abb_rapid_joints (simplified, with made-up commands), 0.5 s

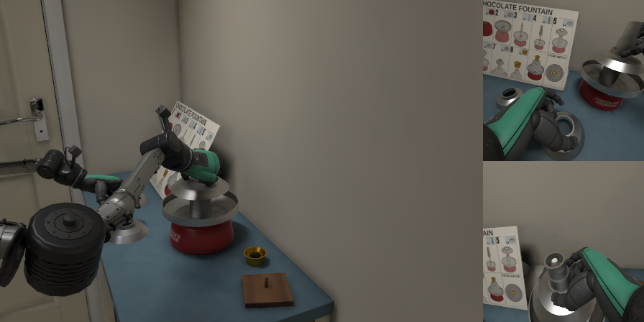R joints 79 21 -70 80 -136 49 -90, 672 67 187, 15 69 -71, 98 -22 0, 34, tips 15 13 124, 15 79 125, 6 45 63, -10 43 55, -22 42 50. L joints 2 55 -11 125 32 -45 81, 503 206 69, 29 -61 -74, -91 -42 -1, 48, tips 16 -4 124, 15 -90 125, 7 -43 74, -10 -40 66, -21 -39 60. Torso joints 222. Base. Camera 302 -835 567, 45 83 -33, 88 -48 0
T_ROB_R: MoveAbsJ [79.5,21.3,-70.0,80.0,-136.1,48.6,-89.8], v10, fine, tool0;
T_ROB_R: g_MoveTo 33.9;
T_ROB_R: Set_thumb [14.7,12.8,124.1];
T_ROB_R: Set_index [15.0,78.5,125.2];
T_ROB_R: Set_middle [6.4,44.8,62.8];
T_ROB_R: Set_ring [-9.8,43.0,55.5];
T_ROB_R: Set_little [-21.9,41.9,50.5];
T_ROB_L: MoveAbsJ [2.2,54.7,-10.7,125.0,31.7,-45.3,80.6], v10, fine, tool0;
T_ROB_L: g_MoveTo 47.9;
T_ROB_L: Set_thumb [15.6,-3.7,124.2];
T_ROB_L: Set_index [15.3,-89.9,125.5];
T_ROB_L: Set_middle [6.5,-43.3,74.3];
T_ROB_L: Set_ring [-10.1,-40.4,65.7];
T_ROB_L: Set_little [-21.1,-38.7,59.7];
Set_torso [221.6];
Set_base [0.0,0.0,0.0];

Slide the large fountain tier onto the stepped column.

T_ROB_R: MoveAbsJ [78.3,21.2,-70.6,79.7,-137.3,47.4,-89.4], v30, fine, tool0;
T_ROB_R: g_MoveTo 18.9;
T_ROB_R: Set_thumb [16.3,39.8,118.5];
T_ROB_R: Set_index [17.4,53.2,119.8];
T_ROB_R: Set_middle [6.4,44.8,62.7];
T_ROB_R: Set_ring [-9.9,43.2,55.2];
T_ROB_R: Set_little [-21.4,41.5,50.9];
T_ROB_L: g_MoveTo 48.0;
T_ROB_L: Set_thumb [15.5,-4.3,124.2];
T_ROB_L: Set_index [15.4,-89.7,125.4];
T_ROB_L: Set_middle [6.6,-43.3,74.4];
T_ROB_L: Set_ring [-10.1,-40.6,65.2];
T_ROB_L: Set_little [-20.8,-38.6,59.7];
Set_base [-0.1,0.0,0.0];
